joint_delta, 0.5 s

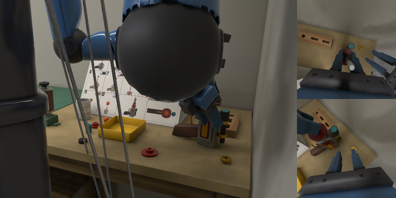R joints -42 -34 123 -30 -64 -126, 327 -130 116, 61 -5 -79, -9 -100 0, 31. L joints -35 0 110 11 -86 156, 416 -67 167, 22 -38 -90, -87 -50 0, 25. Torso joints 841. Base. Camera -232 -508 356, 64 72 -27, 75 -66 2

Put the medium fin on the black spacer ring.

L500500500500500500521 B500500500
